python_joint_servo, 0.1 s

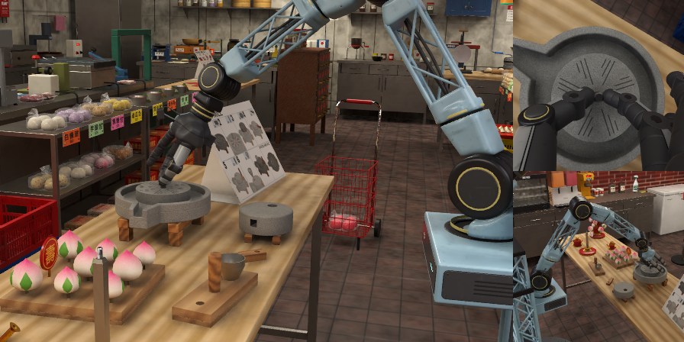R joints 26 28 13 101 19 27 36, 823 -140 150, 48 13 -87, 38 -92 7, 8, tips 0 -17 176, 30 96 176, 0 15 178, -30 107 171. Torso joints 378. Camera 313 1403 539, 17 -96 -22, -98 -18 3
arm.servo_j([0.447, 0.483, 0.228, 1.764, 0.336, 0.475, 0.622])
arm.gripper.move(0.008)
arm.move_thumb(0.000, -0.017, 0.176)
arm.move_index(0.030, 0.096, 0.176)
arm.move_middle(0.000, 0.015, 0.178)
arm.move_ring(-0.030, 0.107, 0.171)
torso.move(0.378)

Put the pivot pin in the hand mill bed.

arm.servo_j([0.447, 0.489, 0.229, 1.767, 0.338, 0.466, 0.620])
arm.gripper.move(0.000)
arm.move_thumb(0.000, -0.008, 0.172)
arm.move_middle(0.000, 0.001, 0.173)
arm.move_ring(-0.030, 0.108, 0.170)
